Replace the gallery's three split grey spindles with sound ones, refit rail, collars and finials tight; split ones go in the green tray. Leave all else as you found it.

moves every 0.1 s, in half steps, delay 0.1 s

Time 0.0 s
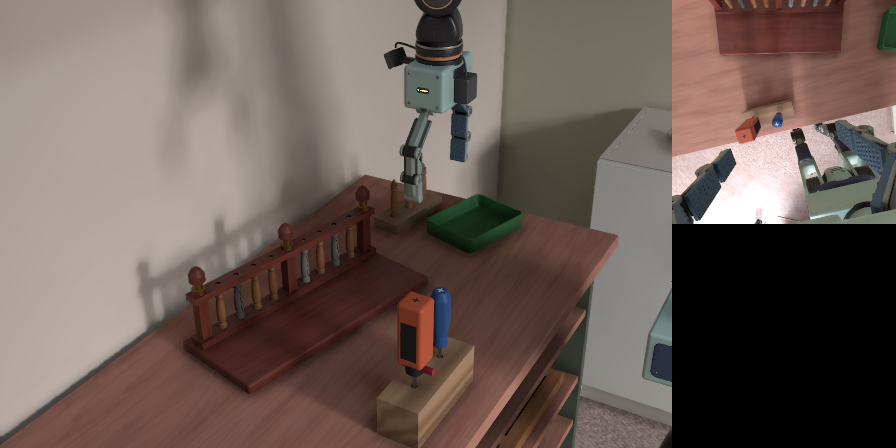C529 R531647540499600500552500586138e616562523

hold
B502503500
B508509500
B515517500
B520524500
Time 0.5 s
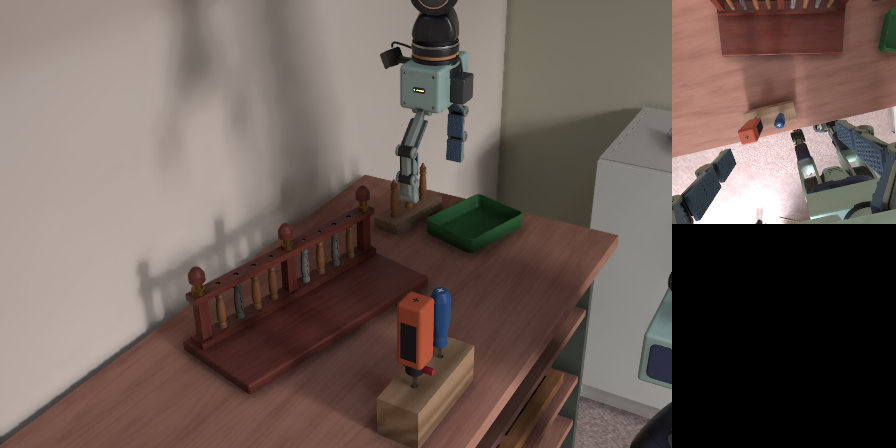C529 R528647539499600500552501586138e614562522

B523528500
B524528500
B521525500
B515518500
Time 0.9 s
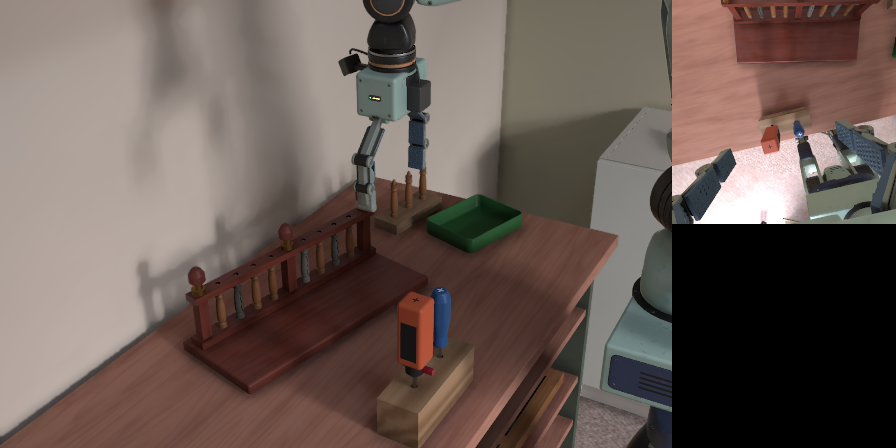C529 R513647534499600500552500586138e600562517

B508510500
hold
hold
hold
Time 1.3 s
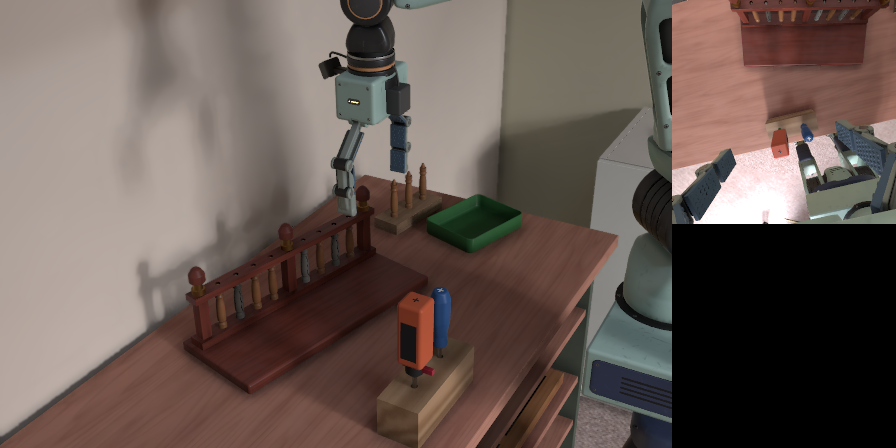C529 R508647532500600500552500586138e593562515

hold
hold
R490510517500522500460
R478520538498548499460
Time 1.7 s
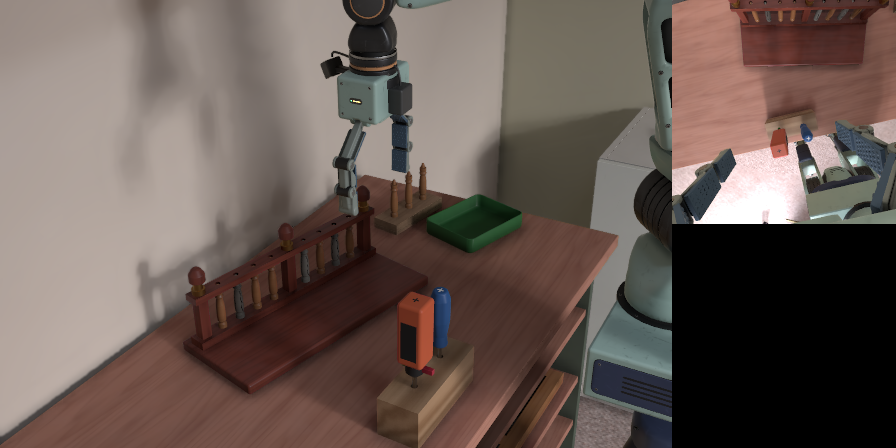C529 R509647533499600500553500585138e594562515

R465530556498570499460
R461536567499586497460
R460536569498592499460
R459536571498592499460
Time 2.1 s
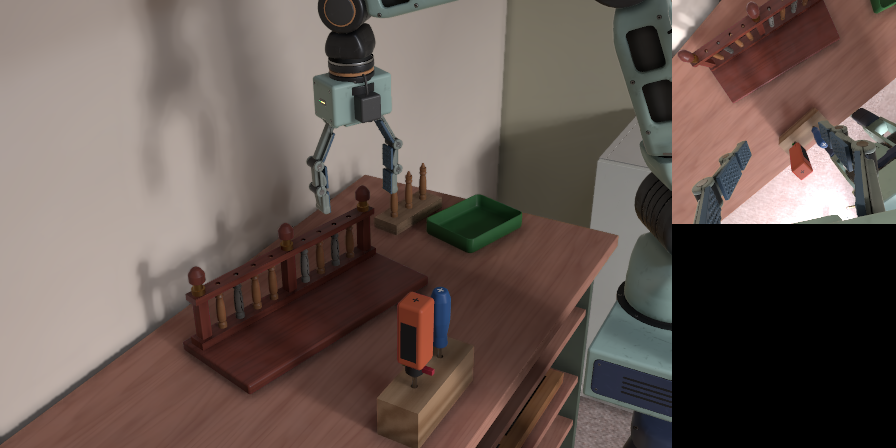C529 R501654546501600499591500542095e583566515

R458538573500594500460
R458538573499594502467
R459536571499592502500
R458536573499594502500
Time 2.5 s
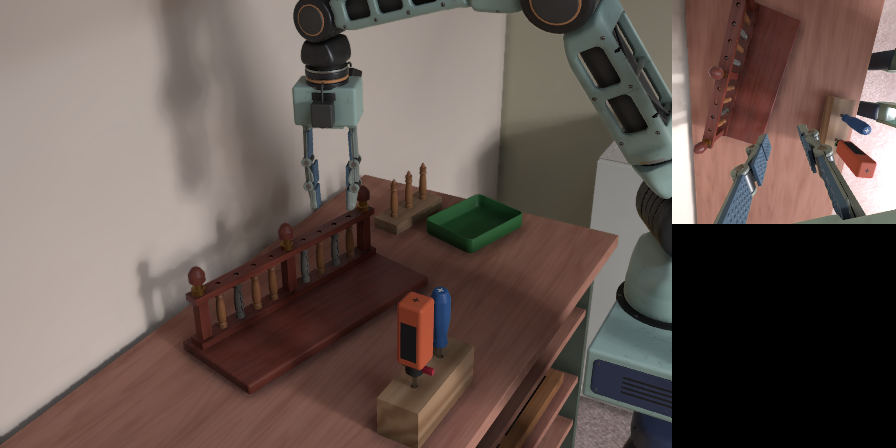C529 R492662561500600497596499472040e567573518

R456538572501594503500e437548517
R458538573501594503500e439552518
R459536571501592503500
R458538573501594503500
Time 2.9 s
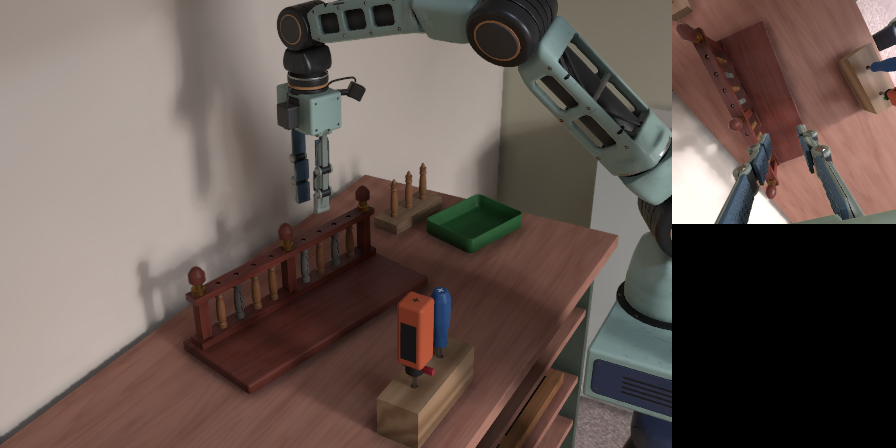C529 R482671577497600497554499416040e552584523

R458538573502592504500
R460536569502590504500
R466530559502576504500
R475522543502556504500
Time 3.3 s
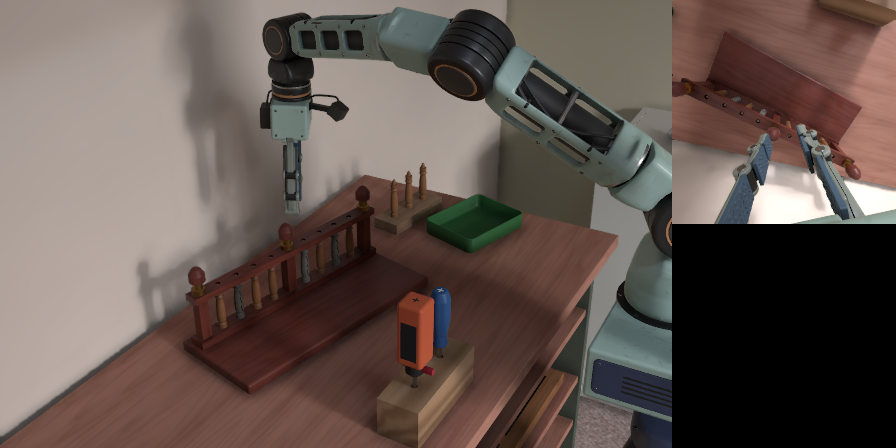C529 R473679593495600500489500401040e541598531

R485510521501530503500
hold
hold
R500500500502500501500
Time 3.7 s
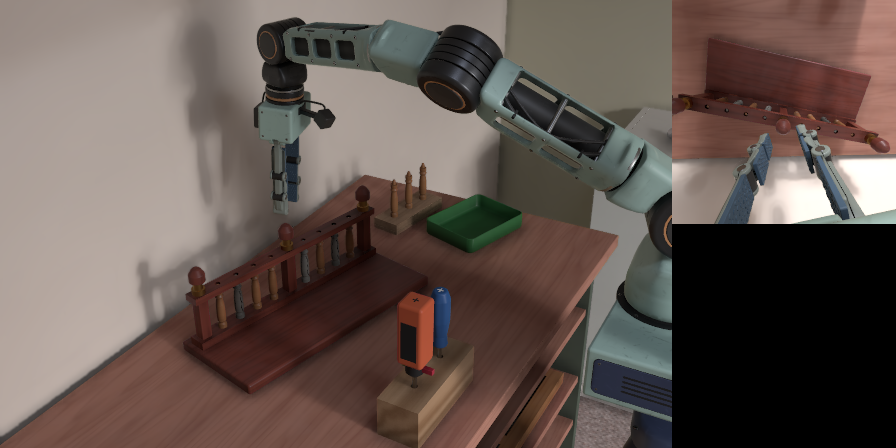C529 R471681597494600502470500405040e538605535

R500500500
hold
R500502500
R496522502
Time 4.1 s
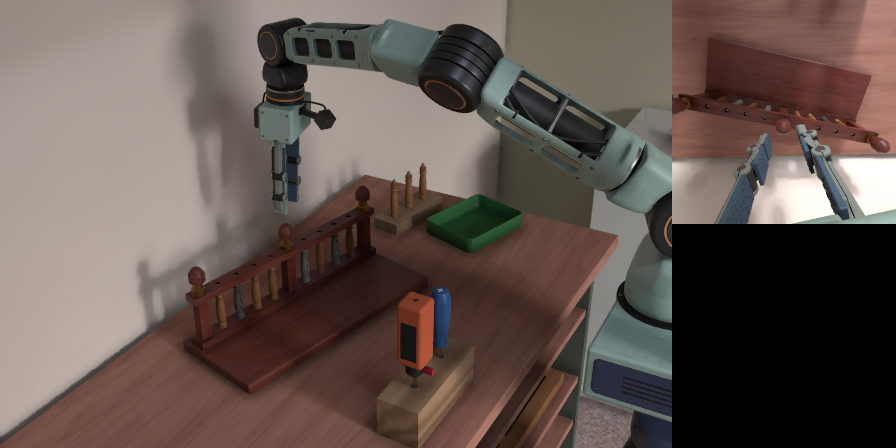C529 R471681597494600502469500405040e538604535

R495544504
R495552504
R496548502
R497540501
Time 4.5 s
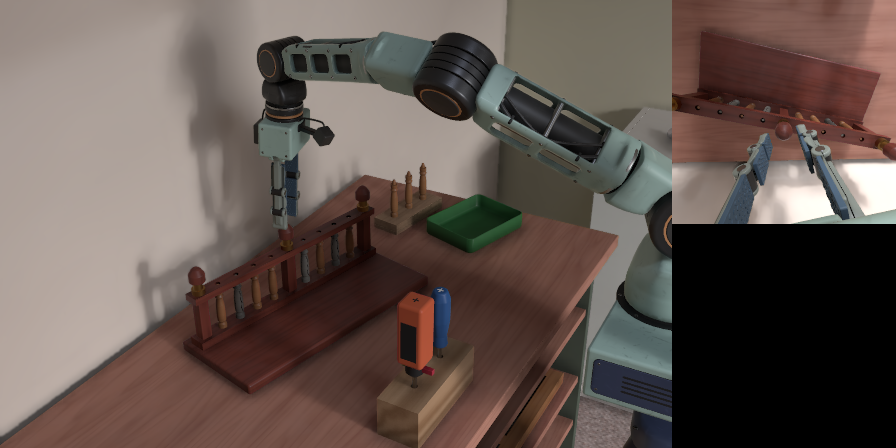C529 R470690598494600502470500405040e537607535

R497534501
R497532501
R497528501
R499518502
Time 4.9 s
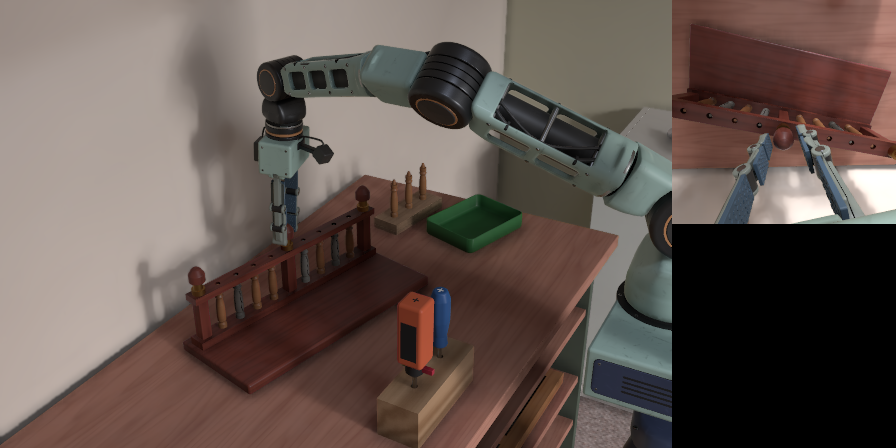C529 R469698598494600502470500405040e535610536

hold
R500500500
R500498500500500500477
hold
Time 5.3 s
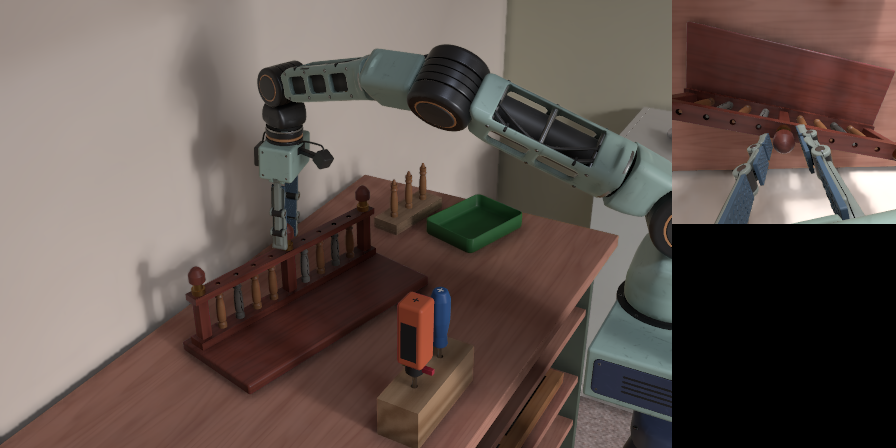C529 R469699598494600502470500405040e535611536

R500500500
hold
hold
hold
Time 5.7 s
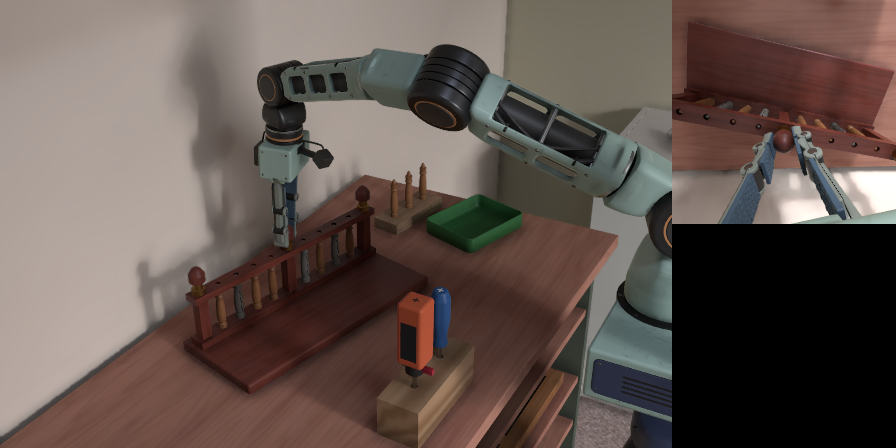C529 R469699598494600502470500405026e535611536

hold
hold
R508500491
R518500481
